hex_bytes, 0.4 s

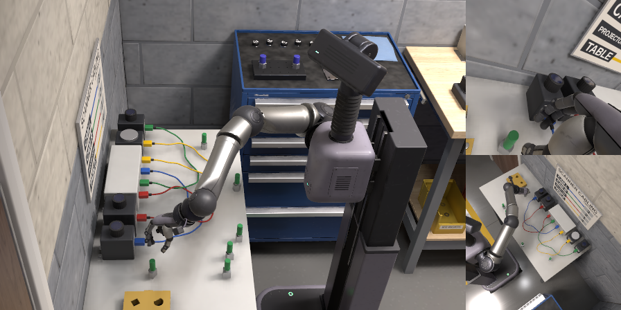R -144 1204 1049, -19 94 -29, -82 1 57, 29, tips 12 19 104, 20 60 105, 5 60 105, -8 34 55. Base. Camera 1311, 3 64 77, 100 -5 0

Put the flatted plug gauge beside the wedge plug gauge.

8257F08357F98007FCA57800800800800800800800800800800800800800800800
